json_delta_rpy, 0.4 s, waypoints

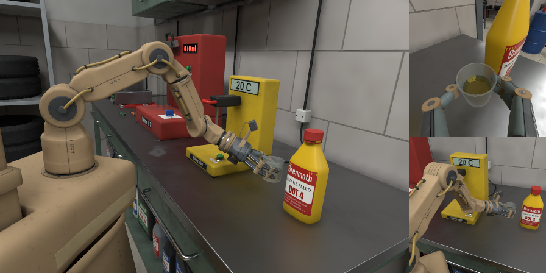R 271 -456 968, 0 -91 -41, -100 0 0, 45, tips 0 -31 122, 10 28 123, -10 29 123. Camera -411 -453 1244, 92 25 -29, 28 -96 4

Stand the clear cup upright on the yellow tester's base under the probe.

{"arm": {"position": {"x": 52.4, "y": 143.5, "z": 5.2}, "rotation": {"roll": -0.4, "pitch": 0.0, "yaw": 22.9}, "grip": 0.29, "thumb": {"thumb_x": 0.0, "thumb_y": 10.5, "thumb_z": -1.8}, "index": {"index_x": 0.0, "index_y": -8.6, "index_z": -1.8}, "middle": {"middle_x": 0.0, "middle_y": -9.1, "middle_z": -1.8}}}
